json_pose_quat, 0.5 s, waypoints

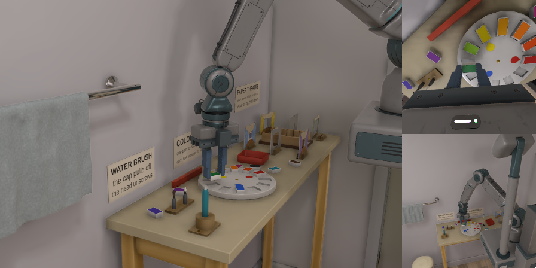R 467 284 49, 1 0 -100, -51 -86 0, 30. Base. Camera 32 1188 402, 45 -86 -25, -88 -47 1
{"arm": {"position": [0.467, 0.284, 0.049], "rotation": [0.001, 0.965, -0.262, 0.005], "gripper": 0.030}, "base": [0.000, 0.000, 0.000]}

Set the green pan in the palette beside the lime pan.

{"arm": {"position": [0.468, 0.284, 0.041], "rotation": [0.000, 0.965, -0.262, 0.006], "gripper": 0.027}}
